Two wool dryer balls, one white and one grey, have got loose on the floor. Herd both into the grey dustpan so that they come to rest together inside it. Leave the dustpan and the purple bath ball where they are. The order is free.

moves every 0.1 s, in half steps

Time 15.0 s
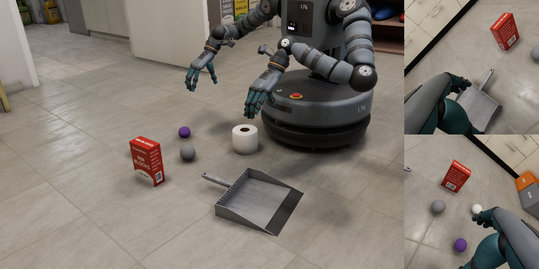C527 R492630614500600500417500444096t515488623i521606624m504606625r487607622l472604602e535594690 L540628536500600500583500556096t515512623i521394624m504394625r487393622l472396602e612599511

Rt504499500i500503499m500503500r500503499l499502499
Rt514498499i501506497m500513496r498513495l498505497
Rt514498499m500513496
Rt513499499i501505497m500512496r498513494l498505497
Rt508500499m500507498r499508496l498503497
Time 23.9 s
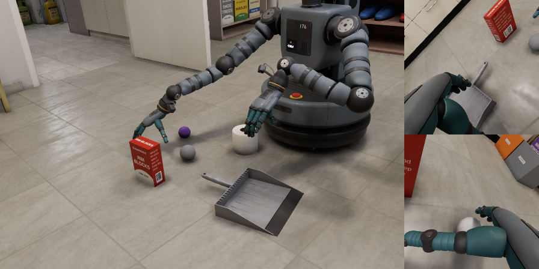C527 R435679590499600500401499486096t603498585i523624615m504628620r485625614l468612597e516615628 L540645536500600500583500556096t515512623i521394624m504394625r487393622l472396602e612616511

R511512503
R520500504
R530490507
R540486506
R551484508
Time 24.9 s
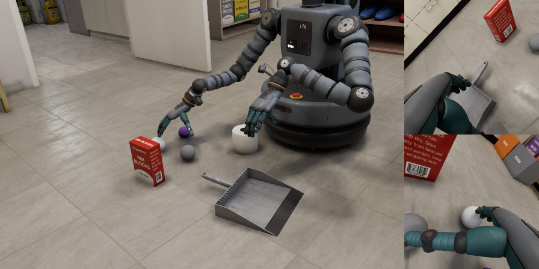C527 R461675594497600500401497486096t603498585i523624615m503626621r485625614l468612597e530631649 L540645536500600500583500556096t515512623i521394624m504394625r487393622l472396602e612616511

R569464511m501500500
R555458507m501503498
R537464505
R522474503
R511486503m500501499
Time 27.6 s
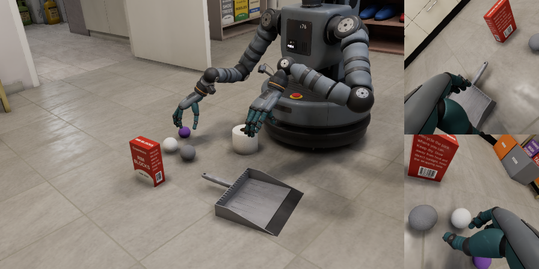C527 R474665596498600500401498486041t559535619i521585627m504597626r487583624l469581611e535633655 L540645536500600500583500556096t515512623i521394624m504394625r487393622l472396602e612616511

Rt499504499i500495499r500496499l501497500 Lt513495501i500499500m500508500r500504500l500505503
Ri500496499r500497498l501496500 Lt516491501i501504501m500510500r500513503l499511505
Ri500497499r500497498l501496500 Lt515477502i501508502m500509500r499513503l497511506
Ri500497499l501496500 Lt509472503i501505502m500505500r499513502l497512505
Rl501496500 Lt506473501i500499500r500511501l498512504
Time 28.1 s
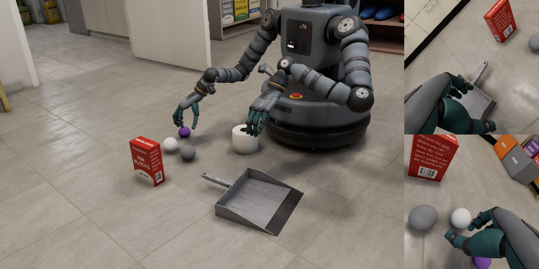C527 R474665596498600500401498486034t558538618i521578625m504595625r487579621l470575611e535633655 L540645536500600500583500556069t533487627i522403627m504405625r487409624l469410609e612616511

Lt505474498i500497499r500508500l499511503
Rl501497499 Lt506480497i500501500r500506499l499506501
Lt506487497i500501500r500504499l500504501
Rl501498499 Lt506494498i500497499r500504499l501504500
Rl501497499 Lt506498498r501504498
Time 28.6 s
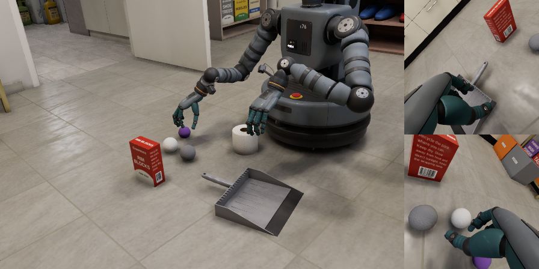C527 R474665596498600500401498486033t558538618i521577625m504595625r487579621l471571610e535633655 L540645536500600500583500556043t541464623i522406628m504405625r487417624l468420612e612616511

Rl501496499 Lt506499499l501502500
Lt506500499r500503499l501503500
Lt506500498l501504500
L502498499t506500498l501503500
R497498492499500498500 L501492496t506500498l501503499
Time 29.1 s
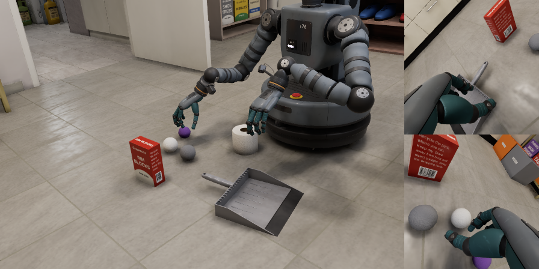C527 R474665596498600500401498486033t558538618i521577625m504595625r487579621l472567609e535633655 L540645536500600501583499556043t552463620i522405627m504405625r487422622l470426611e612616511

R492498484501500496500 L501484489t506500498
R484500470502498493500 L501472478t505499498l501502499
R475500456503496491500 L503458470499500498500l501504499
R465498440506494487500 L501440458l501504499
R462496428508494485500 L502428449l501504499
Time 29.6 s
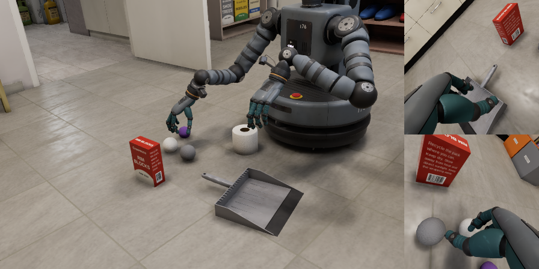C527 R468665584508600504402509483033t558538618i521577625m504595625r487579621l472567609e528630643 L540633528501600500583499556042t558462618i522405627m504405625r487422622l472431610e612610508

R461496427505494484500 L505422444
R464498430505494484500 L506424448
R471498438504496488500 L505436456
R477498449503496491500 L505450465
R484498465502498493500 L503466478501500502500
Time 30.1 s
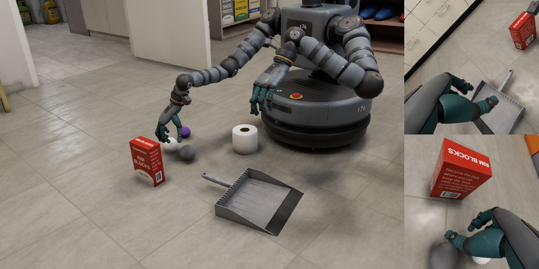C527 R460665568521597510405523479033t558538618i521577625m504595625r487579621l472567609e519616619 L541616516501600500583499556042t558462618i522405627m504405625r487422622l472433609e613601503

R491498480 L502478487
R497500492500500500500
hold
L501500502
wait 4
R501498502
hold
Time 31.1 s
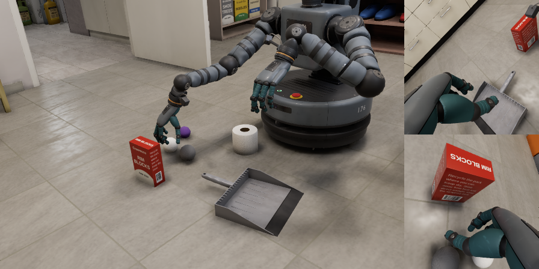C527 R460665566522597510405524479033t558538618i521577625m504595625r487579621l472567609e519612616 L541614514500600501583500556042t558462618i522404627m504405625r487422622l472433609e614599502

hold
hold
Re496496506
Re487490513
Re484484514
Re484482514
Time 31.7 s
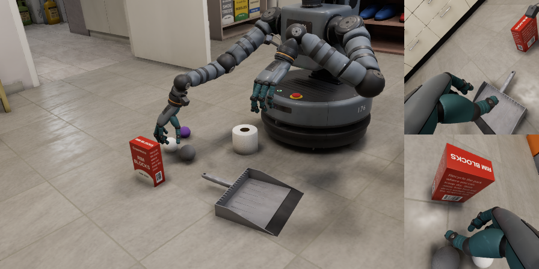C527 R460665566522597510405523479033t558538618i521577625m504595625r487579621l472567609e516610618 L541614515500600501583500556042t558462618i522404627m504405625r487422622l472433609e614599502

Re484482514
Re485480511
Re486478509
Re488478508
Re487478506
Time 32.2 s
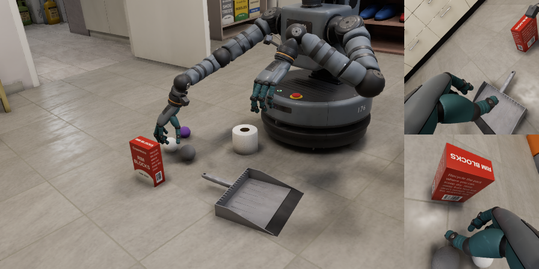C527 R460665566522597510405523479033t558538618i521577625m504595625r487579621l472567609e512605621 L541614515500600501583500556043t558462618i522404627m504405625r487422622l472433609e614599502

Re487476504
Re488474502
Re492476501
Re493478498
R503500501e493476498
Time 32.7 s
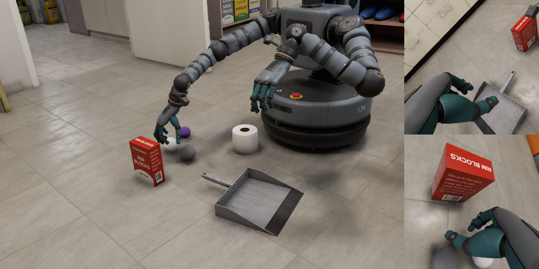C527 R460665566522597510405523479033t558538618i521577625m504595625r487579621l472567609e509598622 L541614515500600501583500556043t558462618i522404627m504405625r487422622l472433609e614599502

Re492474496
Re494478496
hold
L500498500
hold
hold
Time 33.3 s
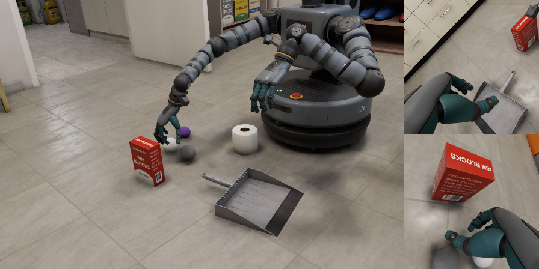C527 R460665566522597510405523479033t558538618i521577625m504595625r487579621l472567609e507594622 L541614514500600501583500556043t558462618i522404627m504405625r487422622l472433609e614599502

R502508499500498500500
R502522499
R506542498501496502500
R510558499501496502500
R519566500499496503500
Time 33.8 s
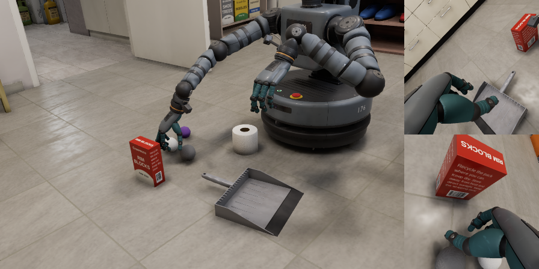C527 R461674566521597511406523477033t558538618i521577625m504595625r487579621l472567609e510598619 L541614514500600501583500556043t558462618i522404627m504405625r487422622l472433609e614599502

R529564505
R538544506
R538520506500502500500e496504518
R537506505499506498500
R534502501497508499500
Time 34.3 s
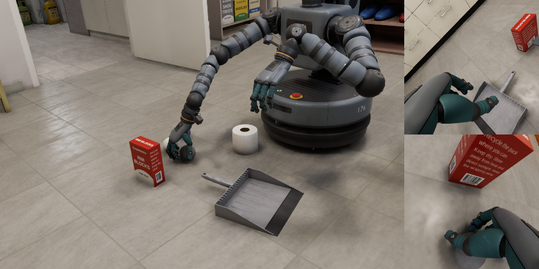C527 R470684567521597510405522478033t558538618i521577625m504595625r487579621l472567609e510602623 L541614514500600501583500556043t558462618i522404627m504405625r487422622l472433609e614599502

R534500501497510499500
R535498499497514499500
R541500497497516497500
R545500496497516497500i500499501
R550498492497518497500i499499501r501498500
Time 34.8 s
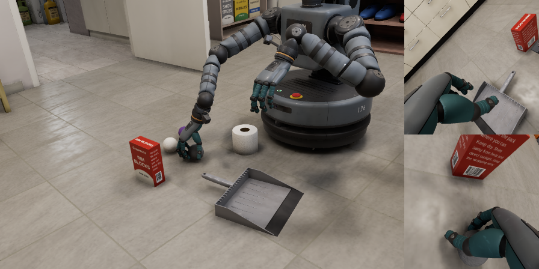C527 R480684566523597504403523489033t558538618i521578625m504595625r487579621l472567609e509603627 L541614514500600501583500556043t558462618i522403627m504405625r487422622l472433609e614599502

R556498490496518495500r501497501
R563498486494518496500i500500499r501496501
R566500484495518497500e505506490
R568500482497516497500r501498500
R567498480497514497500r500500499
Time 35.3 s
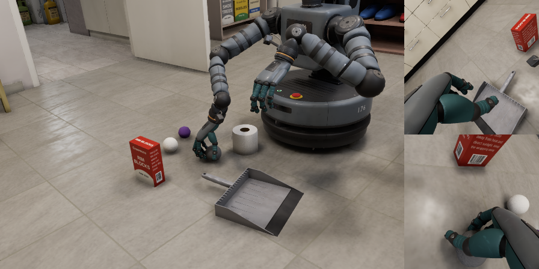C527 R497683562525597496403526505033t558538618i521578625m504595625r488576622l472567609e510605625 L541614514500600501583500556043t558462618i522403627m504405625r487422622l472433609e614599502

R565498479497512499500r500502498
R562498477497510499500r499503498
R561500480497508499500i500499501r498504499
R559502481497506499500
R556500479497504499500i500498501r499500502
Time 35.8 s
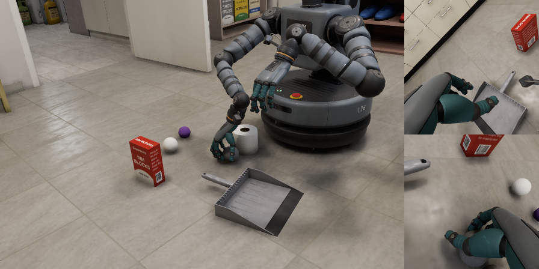C527 R514683556525596492404526513034t558538618i521578626m504595625r486581620l472567609e515609619 L541614514500600501583500556043t558462618i522403627m504405625r487422622l472433609e614599502

R554500478499504498500r500495502e516506472
R550500479499504498500i500498500r501495502l501500500e518504471
R544500481499504498500i500499499r502494502 Li500498500
R543500484i500501499r503494501
R541500482497502499500r503496500 Li501500500
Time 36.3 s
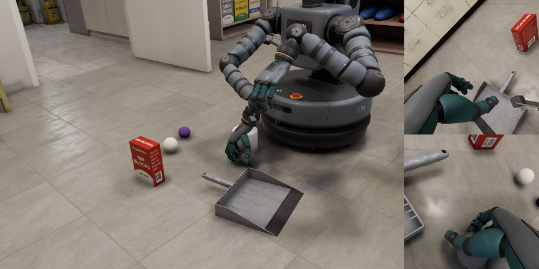C527 R527683551526596491405527516033t558538618i521576625m504595625r488576623l473567609e520611612 L541614514500600501583500556044t558462618i522402627m504405625r487422622l472433609e614599502

R539498483r502499498 Li500504501
R537500486500502500500r500506498
R535500486500502500500r498505498 Li500503500
R534500487r496506498 Li500500499
R532500487497502499500r495504499 Li500501500
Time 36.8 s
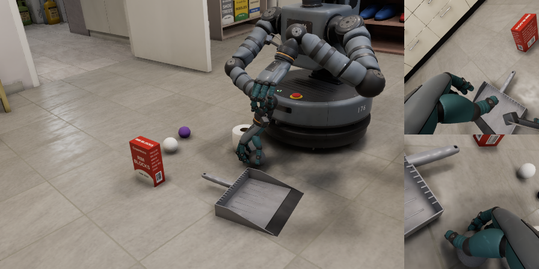C527 R536683547526596490405527518034t558538618i521578625m504595625r488580621l473567609e525613607 L541614514500600501583500556042t558462618i522406627m504405625r487422622l472433609e614599502

R528502491i500498501r495501500 Li499505500
R526500489r498496502l499500500e518514490 Li499507501
R522500491i500499500r502495502e519516494 Li500505500
R522502491r505495502e519516494 Li500504500
R522504491i500500499r505495502l501500500e520514496 Li500503500
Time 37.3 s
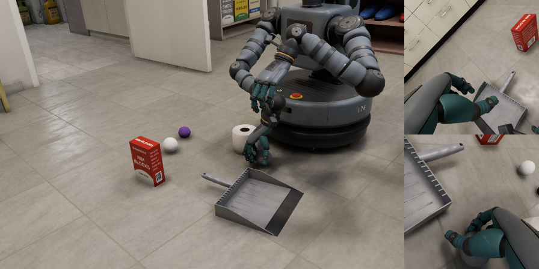C527 R542682544525596490405527519033t558538618i521577626m504595625r484583621l471567609e529615605 L541614514500600501583500556039t558462618i521412627m504405625r487422622l472433609e614599502

R524506490497502497500i500501499r505494502e520516496 Li500504500
R524508490r505492501l501500500e518516498
R509502495i500501500r503491499 Li500503499
R509498497r501492498 Li500502499
R504498499r498497498 Li500502499
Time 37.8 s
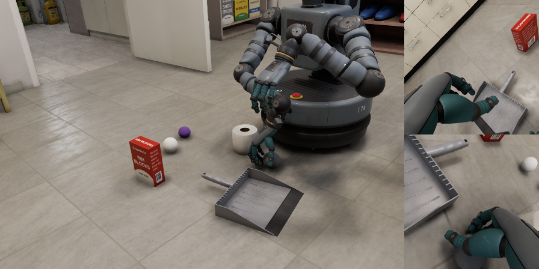C527 R547683542526596489406528519034t558538618i521578625m504595625r491574622l472567609e533618603 L541614514500600501583500556036t558462618i521418627m504405625r487422622l472433609e614599502

R502498499r496504498 Li500504499
Rr495506499 Li500504499
R500500500i500499500r497506500
Rr500503501
Rr502501501
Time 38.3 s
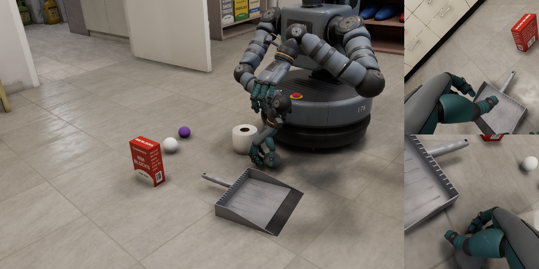C527 R548683542526596488406528519033t558538618i521578625m504595625r486579620l472567609e533618603 L541614514500600501583500556033t558462618i521422625m504405625r487422622l472433609e614599502

R500496500
R496488501
R494476502r500499500
R491456503
R487440504501498502500
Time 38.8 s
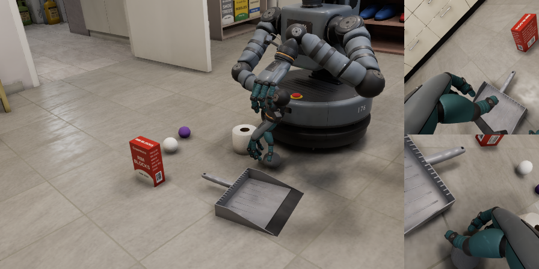C527 R546678542526596488406528519033t558538618i521577625m504595625r488578621l472567609e531616604 L541614514500600501583500556033t558462618i521422625m504405625r487422622l472433609e614599502

R478444505504494505500
R472458503506492511500
R454480501511486522500
R433500501516480530500
R410506509518480530500e484472495
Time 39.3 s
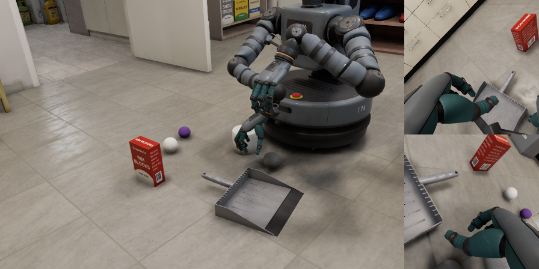C527 R532669544509600501401509508033t558538618i521577625m504595625r488578621l472567609e527610602 L541614514500600501583500556033t558462618i521422625m504405625r487422622l472433609e614599502

R392502517517486526500e476478510
R380498527513494519500
R381496535509502510500 L501500502
R381492541505510503500 L499504504499504498500
R383488547502514499500 L499510509501510496500
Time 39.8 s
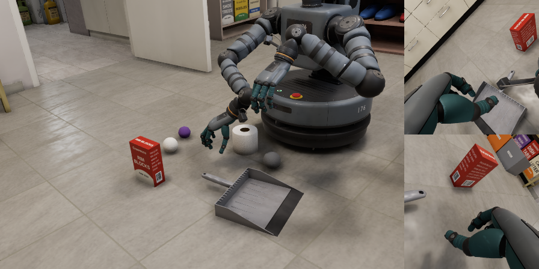C527 R499668553498599511400497509033t558538618i521577625m504595625r488578621l472567609e518605609 L541615515501600501584499554033t558462618i521422625m504405625r487422622l472433609e614599502

R383486554499518496500 L499520517502518493500
R385484559496520493500 L500530525501526491500
R389486564491522492500 L497542535502536487500
R392486567487522492500 L497554541503544484500
R394488573483524493500 L498566551505552484500
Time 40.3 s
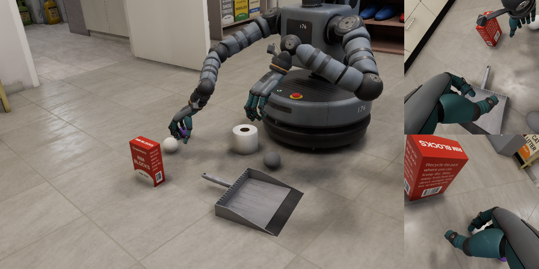C527 R469665570507600503404506528033t558538618i521577625m504595625r488578621l472567609e509601623 L541627523513599501596487525033t558462618i521422625m504405625r487422622l472433609e614603504

R397490576481524494500e481486551 L499572559505560484500
R404496578479524492500e486488547 L500578563507564483500
R414498577477524495500e491494543 L502582565508564485500
R432504567478522497500e494498534 L504582564509564489500
R448504553480516498500 L506580563510564492500
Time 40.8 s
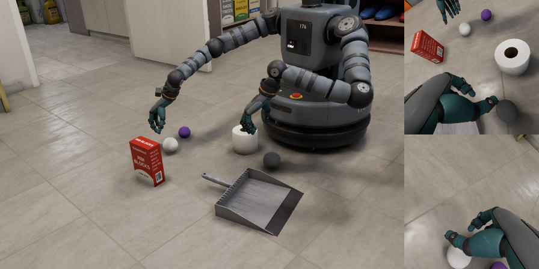C527 R445664589512597481413519545033t558538618i521577625m504595625r488578621l472567609e506598636 L542649541526596496590474465033t558462618i521422625m504405625r487422622l472433609e610611508

R466502537487510500500 L506572557509556495500
R482500521494508500500 L506560549508548497500
R492498509 L505548540506540500500
L506538530504530501500
L504526520504520499500
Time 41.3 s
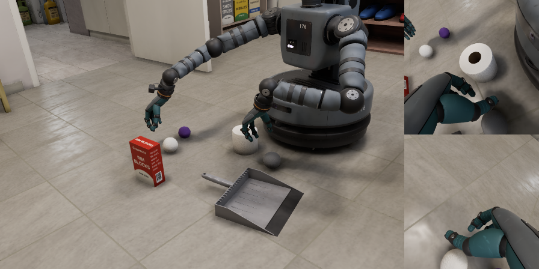C527 R441665592511596476415522548033t558538618i521577625m504595625r488578621l472567609e506598638 L543663552526596491569475432033t558462618i521422625m504405625r487422622l472433609e606617514

L502514512502512499500
hold
L501500502
hold
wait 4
R501498497
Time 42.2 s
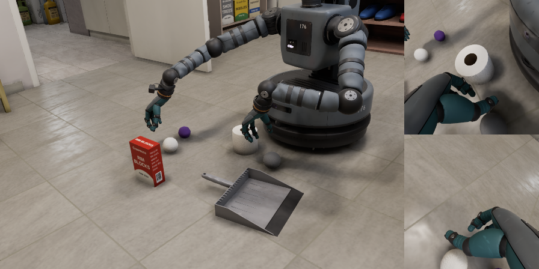C527 R442665592511596476415522548033t558538618i521577625m504595625r488578621l472567609e506598638 L543664553526596491567475430033t558462618i521422625m504405625r487422622l472433609e605618514

hold
R500498500
hold
hold
L502510499502500499500
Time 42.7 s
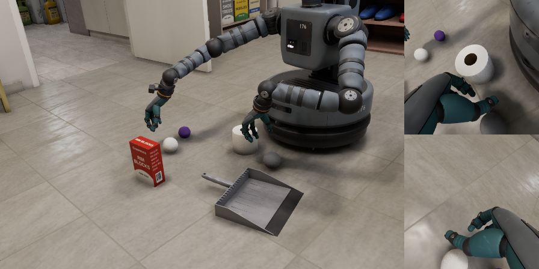C527 R441665592511596476415522548033t558538618i521577625m504595625r488578621l472567609e506598638 L543664553526596491567476430033t558462618i521422625m504405625r487422622l472433609e605618514

L504524499
L508544497
L511560496500498500500
L520566489503496501500
L527564480
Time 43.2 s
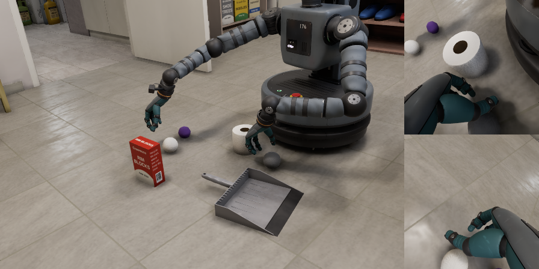C527 R442665592511596476415522548033t558538618i521577625m504595625r488578621l472567609e506598638 L547679551526596493568476430033t558462618i521422625m504405625r487422622l472433609e609621516

L529544474
L529520472498502501500
L527506474
L525502475498502501500
L527502472498504501500
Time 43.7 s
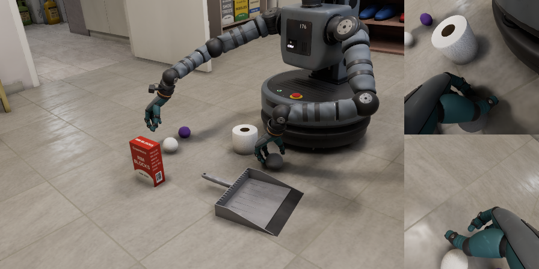C527 R441665592511596476415522548033t558538618i521577625m504595625r488578621l472567609e506598638 L554683545526596492567476430033t558462618i521422625m504405625r487422622l472433609e618620514

L528500470499504503500i499501500
L530500469499504503500
L531500467498506501500i499502500
L534500463498506501500
L537500458496504501500i500502500
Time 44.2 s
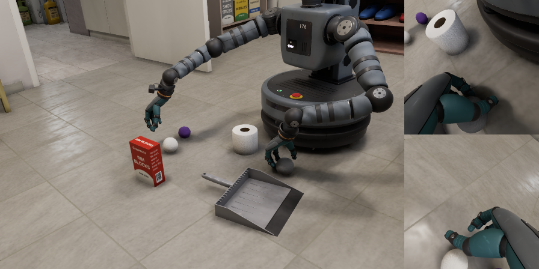C527 R442665592511596476415522548033t558538618i521577625m504595625r488578621l472567609e506598638 L563683534524597489564476427033t558462618i520423625m504405625r487422622l472433609e626616511

L539500453497504503500i501502500
L541500451497502503500i502501500
L541502451496502501500i502500500
L537500452495500504500i501498500
L537500454i500497500
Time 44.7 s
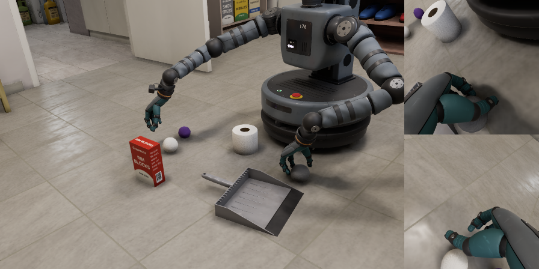C527 R442665592511596476415522548033t558538618i521577625m504595625r488578621l472567609e506598638 L574683521520597485563476427033t558462618i522422625m504405625r487422622l472433609e637609508

L534500455497498503500i499499500
L531500454495496504500i497500500
L529500455495494504500i497502500
L527500455497492503500i497505500r501500499
L525500456497490503500i498508499
